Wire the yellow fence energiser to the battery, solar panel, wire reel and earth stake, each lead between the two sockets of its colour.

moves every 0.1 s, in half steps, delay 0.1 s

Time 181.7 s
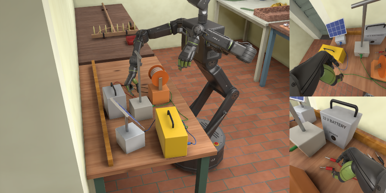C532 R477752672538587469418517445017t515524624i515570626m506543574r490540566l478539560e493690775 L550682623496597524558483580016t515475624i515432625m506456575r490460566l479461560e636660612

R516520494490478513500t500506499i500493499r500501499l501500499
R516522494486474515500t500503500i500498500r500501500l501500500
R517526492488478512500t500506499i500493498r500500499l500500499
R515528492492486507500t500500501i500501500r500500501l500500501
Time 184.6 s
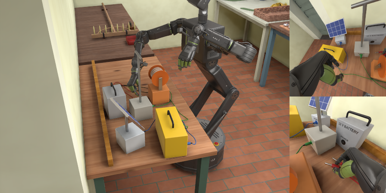C532 R482752669534588468431500427001t516535625i516559626m507544565r490541558l479540553e494692776 L550682623496597524558483580016t515475624i515432625m506456575r490460566l479461560e636660612

hold
Rt502511496m500501499r500501499l500501499
R502496505500502500500 L499498506
R501490516502510496500 L486504515502504496500
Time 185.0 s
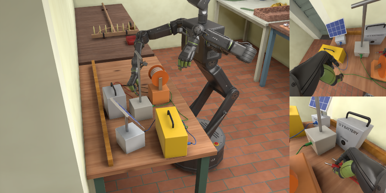C532 R482751669534588468431500427001t516535625i516559626m507544563r490542557l478542551e494692776 L550682623496597524558483580016t515475624i515432625m506456575r490460566l479461560e636660612

R501482531503520493500r499501499 L467512528504508491500
R500480542505530489500 L445520542504514486500
R500482547508534488500 L426524553503518484500
R502486547506534487500t502512496i502487495r500501500 L416526560503520484500
